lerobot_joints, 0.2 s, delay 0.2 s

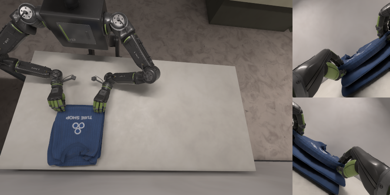R joints 59 49 -110 123 -52 -73 113, 465 -111 870, 78 21 -59, 57 15 81, 4, tips 16 36 123, 21 55 126, 4 55 125, -13 52 122, -28 52 109. L joints 71 40 -125 123 -45 -86 117, 462 90 869, 78 -19 -59, -57 15 -81, 6, tips 16 -33 124, 21 -55 126, 4 -54 125, -13 -51 122, -28 -51 109. Torso joints 385. Base. Camera 644 323 1740, -31 9 -95, -3 99 10
{"right_j1.pos": 58.7, "right_j2.pos": 49.2, "right_j3.pos": -110.2, "right_j4.pos": 123.0, "right_j5.pos": -52.3, "right_j6.pos": -73.5, "right_j7.pos": 113.4, "right_grip.pos": 5, "right_thumb_x.pos": 16.3, "right_thumb_y.pos": 35.6, "right_thumb_z.pos": 123.4, "right_index_x.pos": 20.8, "right_index_y.pos": 55.0, "right_index_z.pos": 125.6, "right_middle_x.pos": 3.6, "right_middle_y.pos": 55.1, "right_middle_z.pos": 124.8, "right_ring_x.pos": -12.8, "right_ring_y.pos": 51.8, "right_ring_z.pos": 122.3, "right_little_x.pos": -27.9, "right_little_y.pos": 52.2, "right_little_z.pos": 109.5, "left_j1.pos": 71.1, "left_j2.pos": 39.5, "left_j3.pos": -125.4, "left_j4.pos": 123.0, "left_j5.pos": -45.3, "left_j6.pos": -86.5, "left_j7.pos": 117.3, "left_grip.pos": 6, "left_thumb_x.pos": 16.1, "left_thumb_y.pos": -33.4, "left_thumb_z.pos": 124.4, "left_index_x.pos": 21.3, "left_index_y.pos": -54.6, "left_index_z.pos": 125.6, "left_middle_x.pos": 4.1, "left_middle_y.pos": -54.1, "left_middle_z.pos": 125.4, "left_ring_x.pos": -12.7, "left_ring_y.pos": -50.9, "left_ring_z.pos": 122.5, "left_little_x.pos": -28.0, "left_little_y.pos": -51.0, "left_little_z.pos": 109.5, "t1.pos": 385.3, "forward.pos": 0.0, "left.pos": 0.0, "turn_left.pos": 0.0}

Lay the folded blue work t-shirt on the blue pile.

{"right_j1.pos": 58.0, "right_j2.pos": 49.1, "right_j3.pos": -110.4, "right_j4.pos": 122.5, "right_j5.pos": -53.1, "right_j6.pos": -73.7, "right_j7.pos": 113.8, "right_grip.pos": 0, "right_thumb_x.pos": 15.2, "right_thumb_y.pos": 37.5, "right_thumb_z.pos": 123.3, "right_index_x.pos": 20.9, "right_index_y.pos": 50.8, "right_index_z.pos": 124.6, "right_middle_x.pos": 3.7, "right_middle_y.pos": 52.9, "right_middle_z.pos": 124.6, "right_ring_x.pos": -12.8, "right_ring_y.pos": 48.8, "right_ring_z.pos": 121.3, "right_little_x.pos": -27.9, "right_little_y.pos": 49.7, "right_little_z.pos": 109.5, "left_j1.pos": 70.0, "left_j2.pos": 39.6, "left_j3.pos": -125.2, "left_j4.pos": 122.6, "left_j5.pos": -46.1, "left_j6.pos": -86.5, "left_j7.pos": 117.3, "left_grip.pos": 0, "left_thumb_x.pos": 15.1, "left_thumb_y.pos": -37.4, "left_thumb_z.pos": 123.6, "left_index_x.pos": 21.3, "left_index_y.pos": -51.4, "left_index_z.pos": 124.8, "left_middle_x.pos": 4.7, "left_middle_y.pos": -51.3, "left_middle_z.pos": 123.9, "left_ring_x.pos": -12.5, "left_ring_y.pos": -48.2, "left_ring_z.pos": 122.0, "left_little_x.pos": -28.0, "left_little_y.pos": -49.3, "left_little_z.pos": 109.5, "t1.pos": 385.8, "forward.pos": 0.0, "left.pos": 0.0, "turn_left.pos": 0.0}
